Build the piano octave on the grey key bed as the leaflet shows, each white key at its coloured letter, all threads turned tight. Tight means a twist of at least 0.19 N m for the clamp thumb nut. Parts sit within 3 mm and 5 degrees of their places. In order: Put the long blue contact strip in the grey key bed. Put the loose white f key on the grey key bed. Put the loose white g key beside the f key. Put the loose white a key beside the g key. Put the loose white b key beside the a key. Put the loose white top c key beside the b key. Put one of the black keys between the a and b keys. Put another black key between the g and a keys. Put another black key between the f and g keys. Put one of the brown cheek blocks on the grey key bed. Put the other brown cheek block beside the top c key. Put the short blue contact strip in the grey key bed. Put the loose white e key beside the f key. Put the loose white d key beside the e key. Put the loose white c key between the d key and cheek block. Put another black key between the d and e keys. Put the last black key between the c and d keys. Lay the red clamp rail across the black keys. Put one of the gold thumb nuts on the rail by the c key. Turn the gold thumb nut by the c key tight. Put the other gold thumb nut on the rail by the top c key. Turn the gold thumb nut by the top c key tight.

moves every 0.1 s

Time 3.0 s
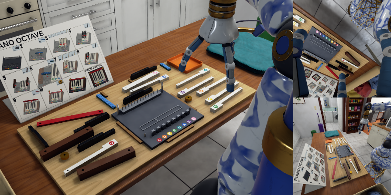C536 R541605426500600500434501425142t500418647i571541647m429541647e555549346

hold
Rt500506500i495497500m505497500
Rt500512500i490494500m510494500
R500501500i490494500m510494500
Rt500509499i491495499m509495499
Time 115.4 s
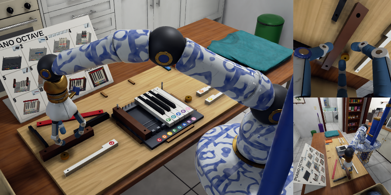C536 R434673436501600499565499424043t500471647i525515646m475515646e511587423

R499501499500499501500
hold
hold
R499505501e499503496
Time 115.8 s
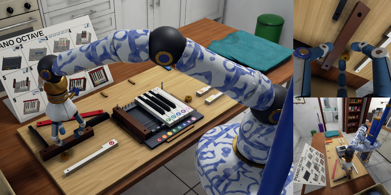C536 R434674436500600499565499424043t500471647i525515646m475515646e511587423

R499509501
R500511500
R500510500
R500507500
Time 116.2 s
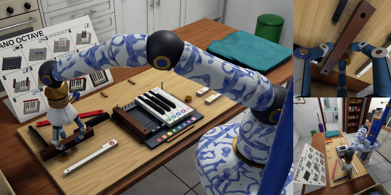C536 R433678436500600499565499424043t500471647i525515646m475515646e510589422

R500504500
hold
hold
Rt500503500i498499500m502499500
Rt500505500i493496500m506496500
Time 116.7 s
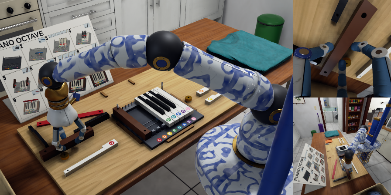C536 R434679436500600499565499424041t500472647i525514646m475514646e509589422

Rt500505500i492495500m508495500
Rt500505500i496498500m504498500
Rt500501500i496498500
Rt500505498i497497498m502498498
Rt500508497i493494496m507495497
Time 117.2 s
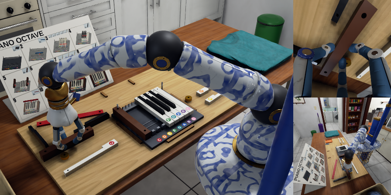C536 R433679436500600499565499424032t500475647i519512647m480512646e509589422

hold
Rt500508497i493495497m507495497
Ri494495498m504495498
Ri495495498
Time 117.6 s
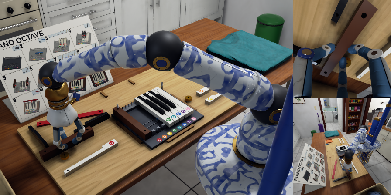C536 R433679436500600499565499424027t500475647i517511646m483511645e509589422

Ri494495497m505496497
hold
hold
R501495501
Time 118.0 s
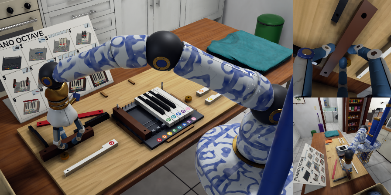C536 R433679436500600499565499424026t500476647i516511645m484511645e509589422

R502490501500501500500
R505483503500503500500
R510477507500505500500
R519474514500510500500
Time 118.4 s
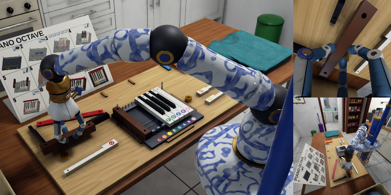C536 R436672437500600500562500422026t500476647i515511645m484511644e512585423

R528474520500514500500
R537477526500519499500
R544481531500523499500e529468502
R547487532500524499500e530471501
